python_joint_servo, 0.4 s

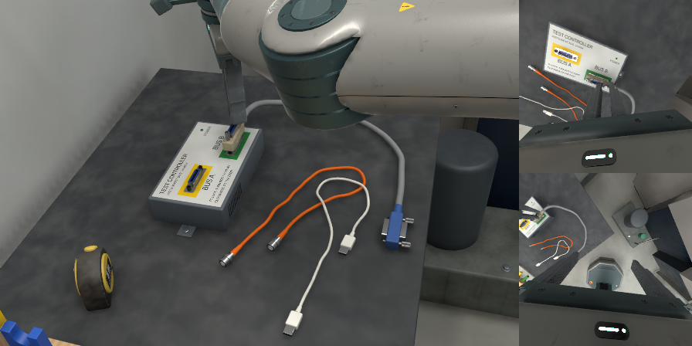R joints 106 -3 -86 57 -79 101 -119, 672 88 387, 0 0 -100, 0 -100 0, 128. L joints 74 39 -70 54 74 -90 87, 753 442 99, 0 0 -100, 96 -27 0, 17. Torso joints 744. Camera 47 727 622, 69 -31 -65, -47 -88 -8
right.servo_j([1.844, -0.047, -1.493, 0.993, -1.376, 1.770, -2.071])
right.gripper.move(0.128)
left.servo_j([1.288, 0.678, -1.229, 0.941, 1.298, -1.564, 1.524])
left.gripper.move(0.017)
torso.move(0.744)

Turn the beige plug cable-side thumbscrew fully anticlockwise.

right.servo_j([1.845, -0.047, -1.493, 0.992, -1.375, 1.771, -2.072])
left.servo_j([1.316, 0.684, -1.293, 0.937, 1.345, -1.542, 0.498])
torso.move(0.743)
